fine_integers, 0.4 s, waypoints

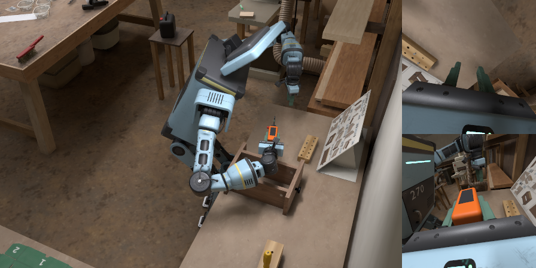R 350 -224 1011, 0 100 -8, 100 0 1, 42. L 422 131 953, 0 -1 -100, -28 96 -1, 38. Base. Camera 364 -1632 2312, -18 71 -68, 98 20 -5
35012,-22437,101128,-12661,-12697,-11782,4183,42165,13051,95277,-4475,31057,-124,3823,0,0,0

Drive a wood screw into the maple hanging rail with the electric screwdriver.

34949,-22536,101181,-12619,-12654,-11831,3221,42116,12942,95293,-4474,31050,-93,3823,171,1291,346
